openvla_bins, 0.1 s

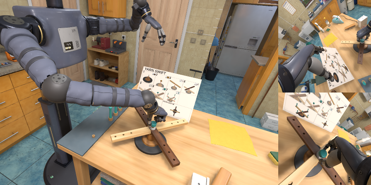R 74 158 768, -9 87 49, 70 -30 65, 23, tips 15 21 125, 15 73 125, 7 44 74, -10 40 66, -22 39 59. L 77 -297 874, -9 86 50, -91 -26 30, 96, tips 15 12 123, 21 -106 124, 4 -106 125, -13 -107 122, -28 -104 102. Base. Camera 648, 8 -86 -50

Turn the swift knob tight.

128 128 128 131 102 113 39 128 128 128 128 128 128 128 128 128 128 128 128 128 128 128 128 128 128 128 128 128 255 128 128 128 128 128 128 128 128 128 128 128 128 128 128 128 128 128 128
